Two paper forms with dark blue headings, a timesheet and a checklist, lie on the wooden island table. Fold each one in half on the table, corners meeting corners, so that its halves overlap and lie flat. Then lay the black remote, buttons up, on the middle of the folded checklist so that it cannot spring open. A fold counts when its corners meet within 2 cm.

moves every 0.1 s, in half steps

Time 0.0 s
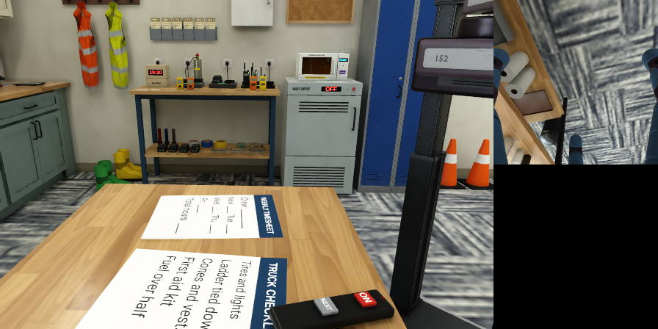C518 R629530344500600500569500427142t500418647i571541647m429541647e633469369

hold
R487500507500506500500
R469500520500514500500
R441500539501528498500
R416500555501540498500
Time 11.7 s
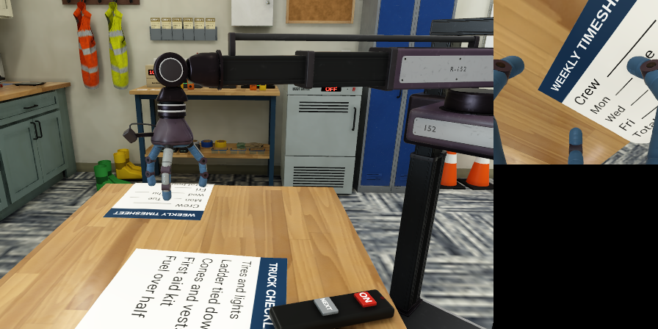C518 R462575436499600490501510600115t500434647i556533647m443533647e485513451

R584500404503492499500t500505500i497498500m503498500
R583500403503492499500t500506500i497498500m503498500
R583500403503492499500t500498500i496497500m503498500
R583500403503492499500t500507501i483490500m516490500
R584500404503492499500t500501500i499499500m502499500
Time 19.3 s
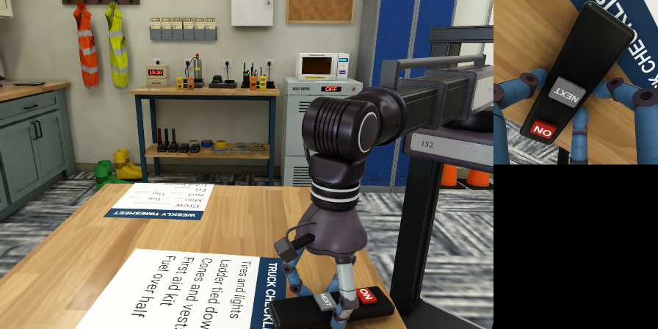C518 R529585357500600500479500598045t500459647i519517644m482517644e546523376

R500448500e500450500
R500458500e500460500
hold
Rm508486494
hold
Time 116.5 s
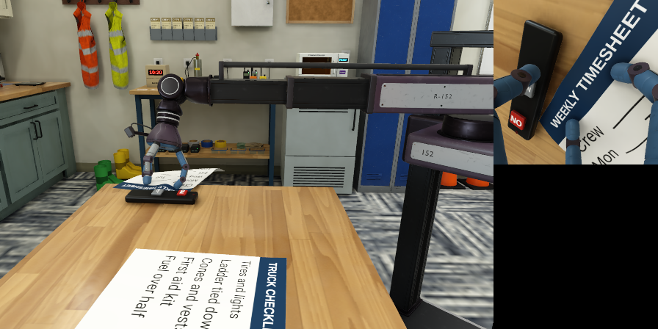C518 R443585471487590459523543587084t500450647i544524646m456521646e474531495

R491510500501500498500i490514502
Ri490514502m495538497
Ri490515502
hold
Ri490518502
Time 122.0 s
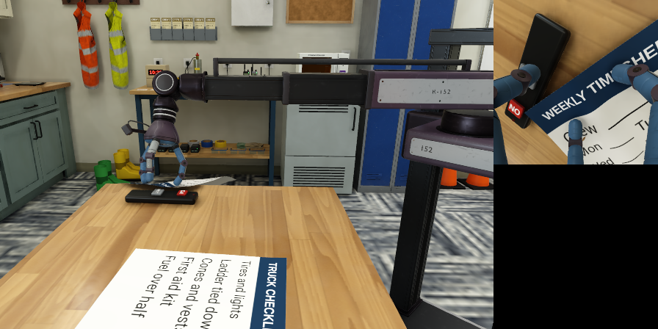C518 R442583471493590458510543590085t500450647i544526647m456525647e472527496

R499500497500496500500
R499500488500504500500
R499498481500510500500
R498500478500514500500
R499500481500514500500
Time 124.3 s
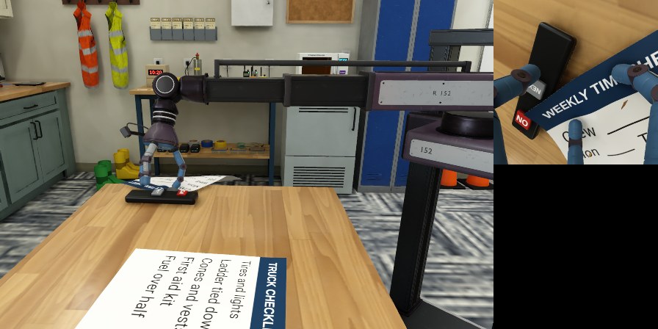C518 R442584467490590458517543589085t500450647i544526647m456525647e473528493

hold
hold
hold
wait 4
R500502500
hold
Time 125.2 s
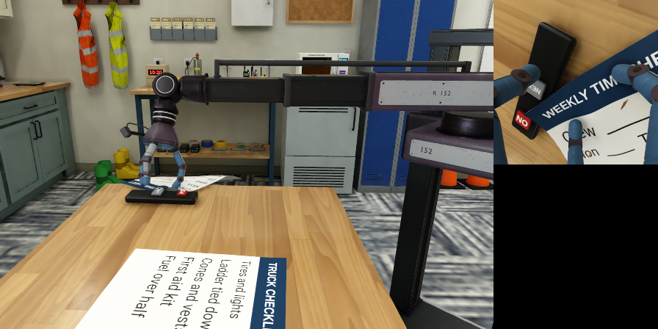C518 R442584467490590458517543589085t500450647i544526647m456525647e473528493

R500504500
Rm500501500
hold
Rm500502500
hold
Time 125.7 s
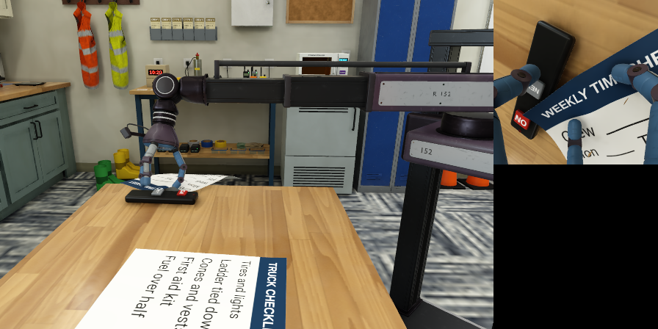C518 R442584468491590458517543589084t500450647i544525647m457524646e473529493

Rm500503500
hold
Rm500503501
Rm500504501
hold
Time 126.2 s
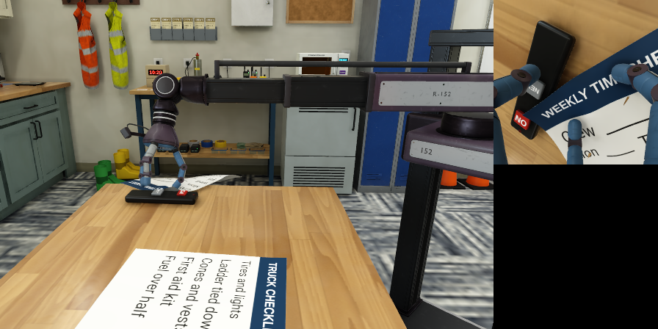C518 R442584468490590458517543589084t500450647i544525647m457524646e473529493

R502500501
R509500505500498500500i499500500
R520500506498496499500m499505501
R531500505
R537498504m497506501
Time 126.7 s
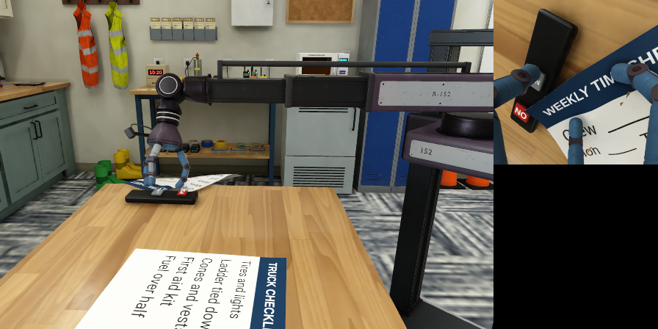C518 R446584468492590458516543589082t500450647i544524647m460524646e475529494

R540500501500500500500m496506501
R541500499i499501500m494506501
R541500499
R541500499m492507500
R541500499m491507500
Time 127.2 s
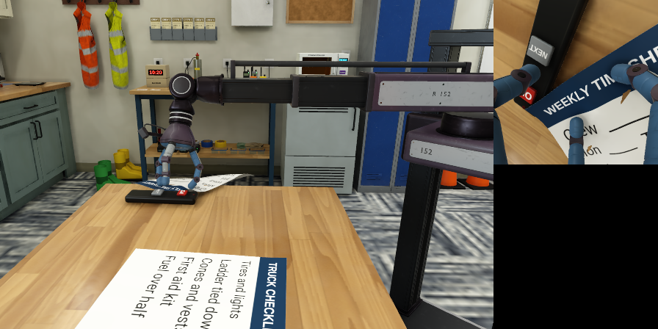C518 R454584468492590458516543589082t500450647i544525647m460524646e483529494

R542500497m490507500
R542500497m490507500
R537500499m490507501
R530500500i499502500m490507501
R519500499
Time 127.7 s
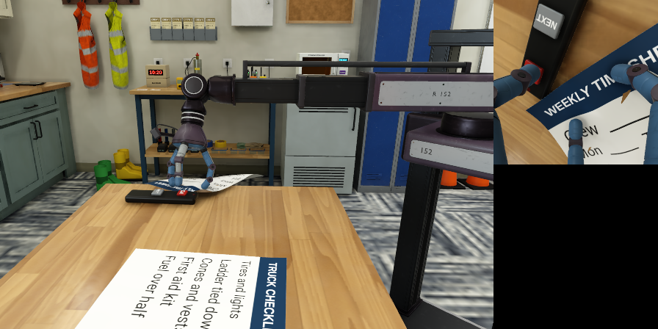C518 R462584468492590458516543589084t500450647i543525646m458524646e491529493

hold
Rm490508500
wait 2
R512500499m490508501
R522500498
R536500496
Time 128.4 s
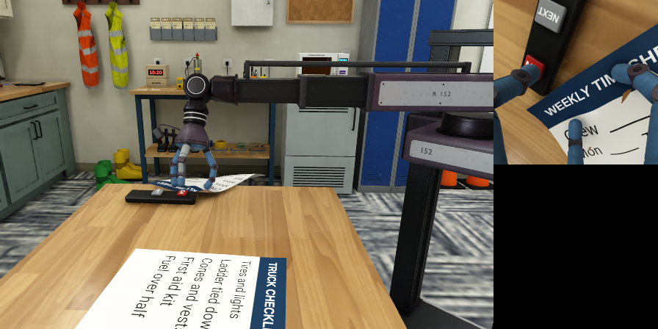C518 R463584468492590458516543589084t500450647i544525646m457524646e493529493

R544500494
R550500490m489509501
R551500489i498502501
R551500484m489510501
R551500481498500499500m488510500
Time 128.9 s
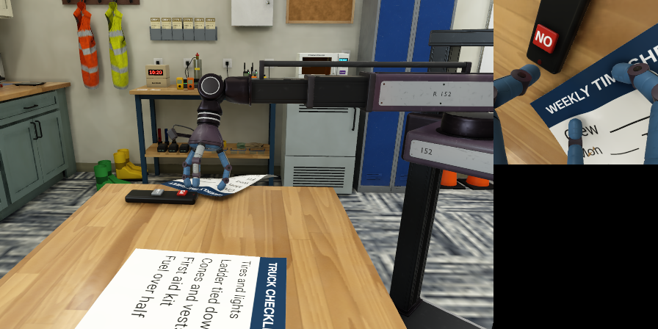C518 R473584466492590458516543589084t500450647i545525647m458524647e503529492

R551500480
R551500480i496502500m487510500
R551500480i495503500m487510500
R549500481
R543500482i495503500m487511500
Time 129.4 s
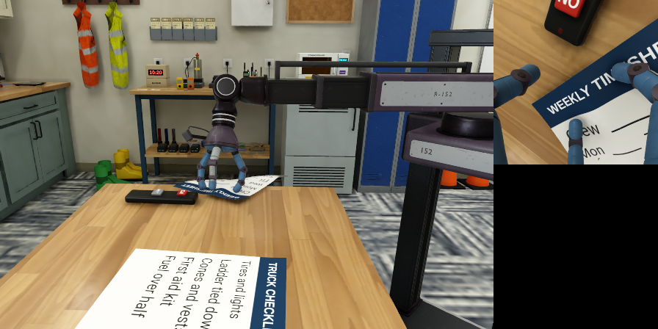C518 R483584462492590458516543589084t500450647i545524646m458524646e513529489

R534500486
R523500490i495504501m486511500
hold
hold
R505500496m485511500
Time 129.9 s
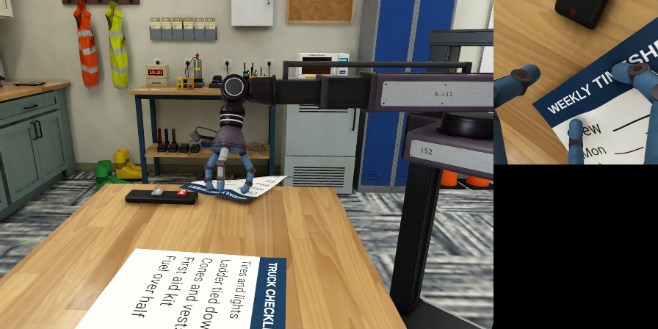C518 R487584461492591458516542589084t500450647i545525646m457525646e517529487

hold
R505500496
R511500492498500499500i494504501
R520500488498498499500
R534500479498494499500i493505501m488511501
R544498473498492499500i492505500
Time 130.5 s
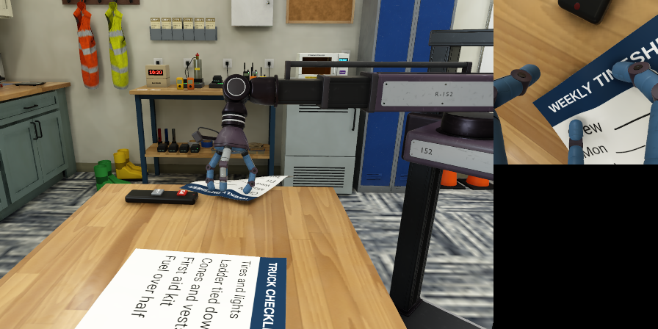C518 R489585460493591459514542590085t500450647i546524647m458525646e518529486

R550498470496492498500i491505500
R553498469496492498500i490505500m482512501
R552498471494492499500
R552498471496492500500m481511501
R552498471496492500500
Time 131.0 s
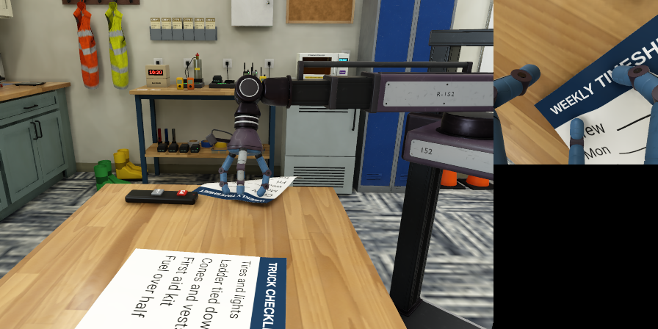C518 R499584455496591458508542590083t500450647i543526646m460525646e526529482

R553498469496490498500i494503501m480511500
R553498469496490498500m479512500
R552498471495492497500i494502501m479512500
R545498474494494499500i494502502m480512500
R536498478494496499500m480512500
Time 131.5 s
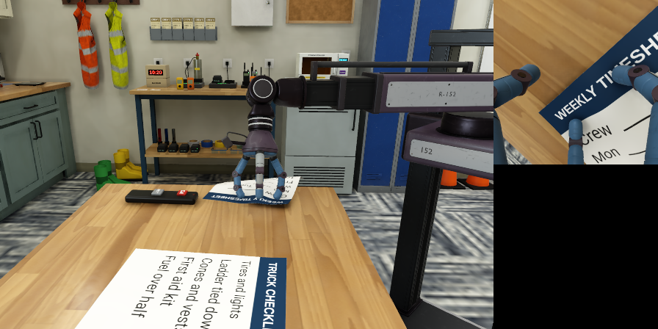C518 R509584450499591458502542591084t500450647i543526646m457525646e534529478

R525498484i494502502m480512500
R516498486496498498500
hold
Rm480514499
R505498491m480514499
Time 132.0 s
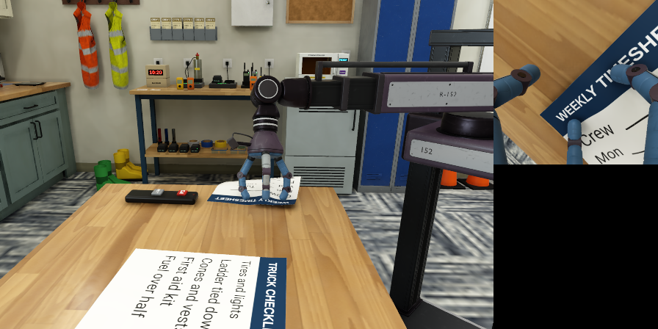C518 R511584449500591459500541591084t500450647i542524647m455524647e536529477

Rm482514499
Ri496504501m484514500
hold
R505490491i497505501m486514500e507492504
R505480491i498505501m487515500e507482504
R506472494e507476504
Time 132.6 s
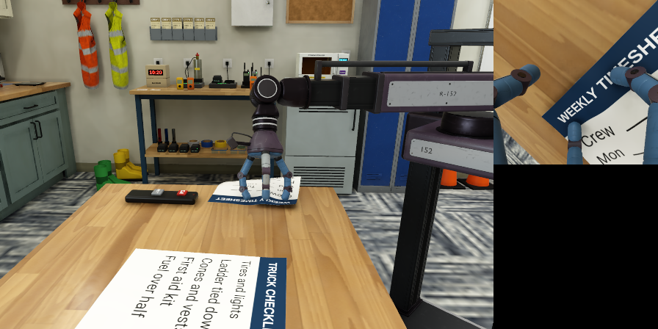C518 R511584448501591458500542591090t500450647i540528648m448530648e536528477

R504476497i501500500m494509499e506480506
R502486501i504497499m510493500
Rm514488500
R499498502i503498499m513488500
R500498500
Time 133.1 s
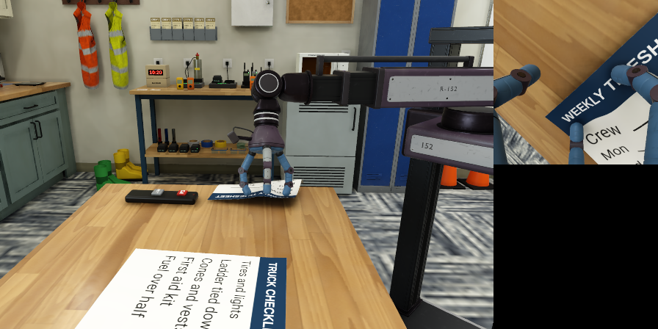C518 R512581448500590457501543590087t500450647i543526647m453528647e537525477

hold
hold
R487510500512502499500
R475518500523504499500
R466524500532504499500
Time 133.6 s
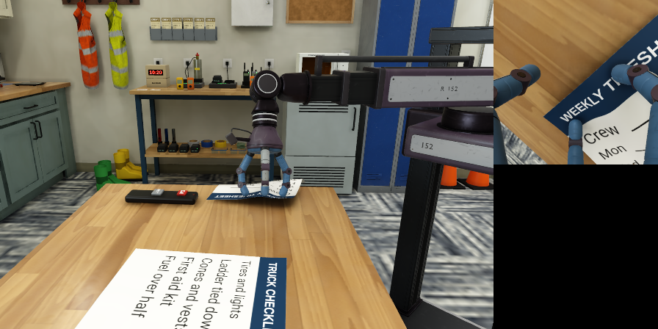C518 R510582448500592462502538592085t500450647i543525647m456525647e535525475

R464522499534506500500
R466518500536506501500
R466514500534506500500
R475508500525502500500
hold
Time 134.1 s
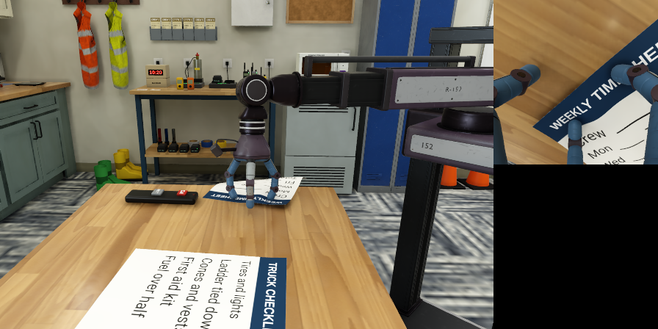C518 R503586449500599486506514599085t500450647i543525646m455525647e527525463

Rm502500500
hold
hold
R500502500
R500504500
R500508500
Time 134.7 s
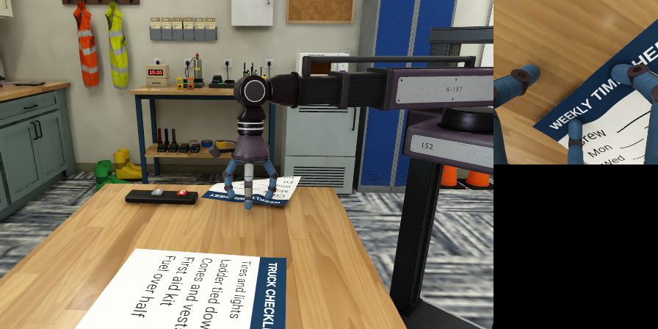C518 R502586449500599488505512599084t500450647i544525646m457524647e527525462

Rm500501500
hold
Ri498502502
Rm499503502
Ri498503503m499504503
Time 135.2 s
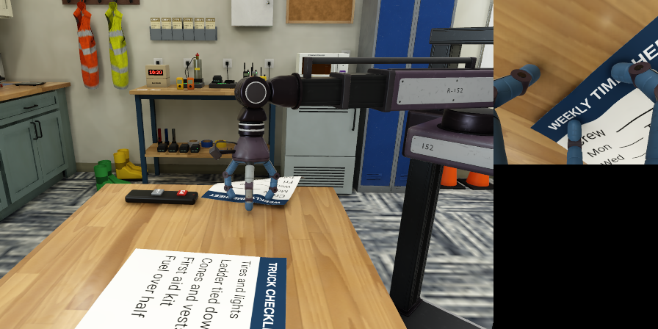C518 R503587450499599490505510599084t500450647i545523645m457523645e527526461

hold
Ri497504503m499505503
R497502496i497504503
R497500496i497504504m498506504
Ri496505504
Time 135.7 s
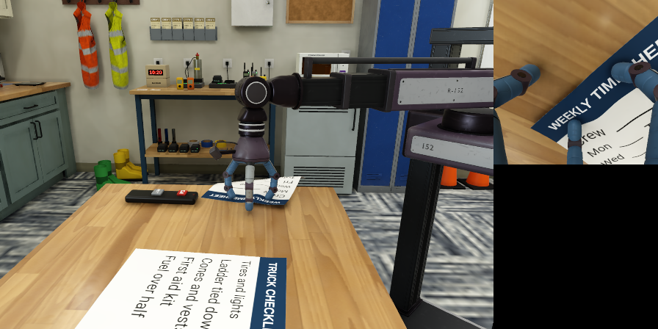C518 R503587449499600491505509599084t500450647i545524645m457523645e527526461

R496500498m498506504
Ri496505503m498507503
Rm497507503
Ri495505502
Ri495506502m497508503
R496504500500500500500
Ri494506502
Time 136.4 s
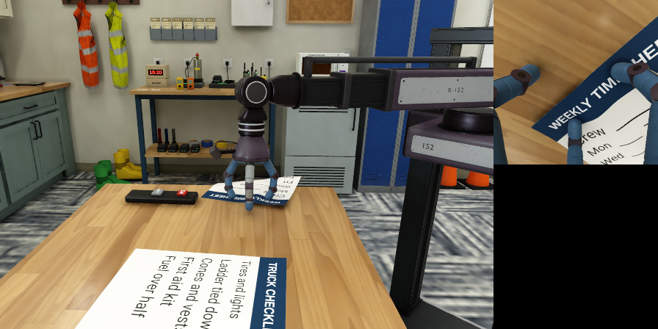C518 R503587449499600492505508600084t500450647i545524647m457523646e527526460

Rm497509503
R496502500
hold
R496504500500500500500i494507502m497510503
hold
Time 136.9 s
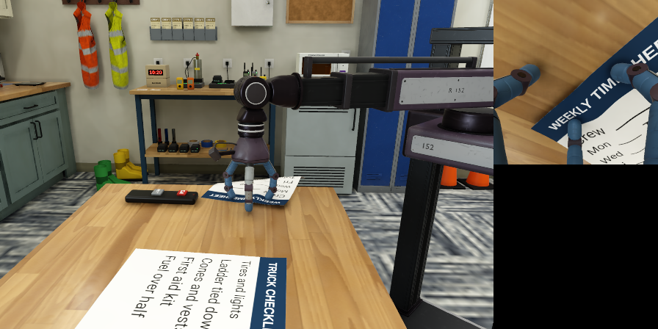C518 R502587449499600495505505600084t500450647i544524647m456524646e526526458

hold
R496504500498500499500
Rm498510502
hold
R498502504m500510502
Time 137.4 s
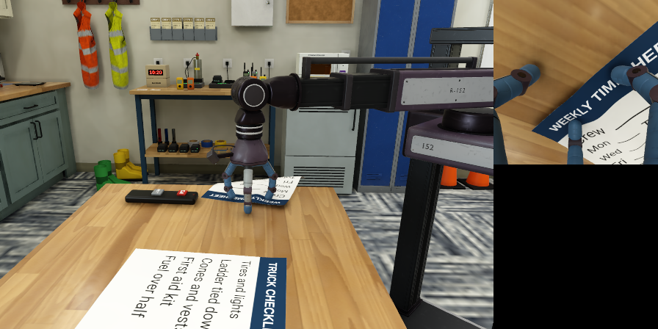C518 R502587449500600500505500600085t500450647i542526647m455525647e525526455

R500498504
R500494504i497504501
R500492504m501509501
hold
Ri502498500m501500499
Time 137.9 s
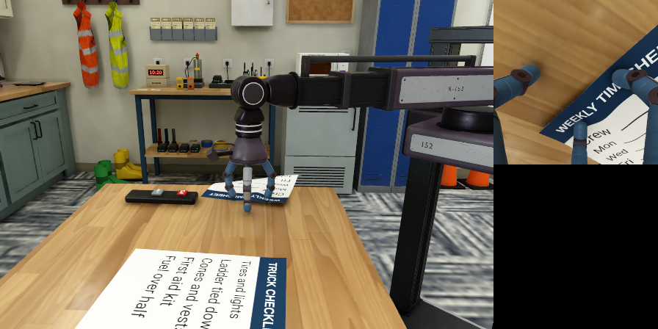C518 R502586449500600498505502600088t500450647i539530648m456534649e526525457

R500498500i503496499m501493498
Ri504496499m501492498
Ri502497499m500494499
hold
Rm500499500
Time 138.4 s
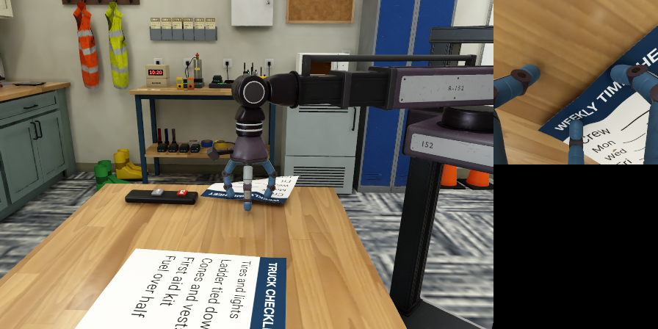C518 R502586449500600497505503600084t500450647i543525647m457526647e526524458

R502500501497500501500m500499500
R504498502493502501500
R504498500488502501500
hold
hold
